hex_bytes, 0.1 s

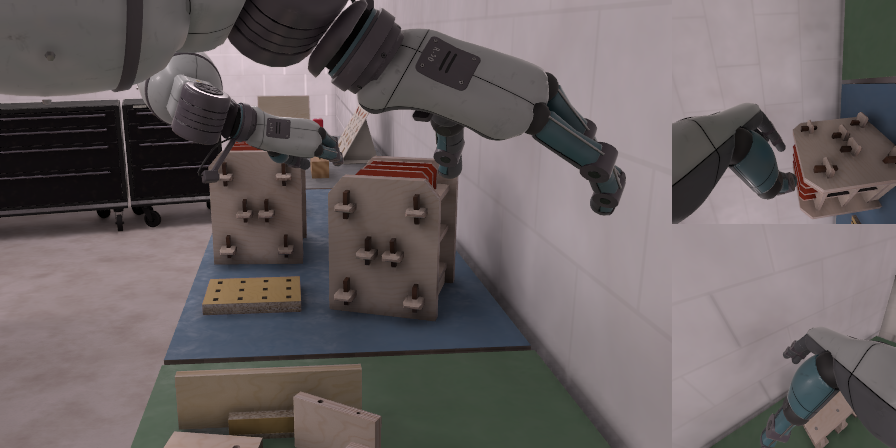R 159 116 585, 44 72 54, 77 1 -64, 119, tips 21 -14 152, 34 129 154, 9 130 155. L -34 226 1264, 36 47 81, -93 15 33, 26, tips 21 -27 153, 22 -91 155, 9 -54 92. Base. Camera 565, 0 26 96, 100 1 0

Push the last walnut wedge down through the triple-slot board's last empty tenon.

8008008008008008000008008008008008008008008008007C7816783800800800A988008318007FB7D97FA800800800800800800
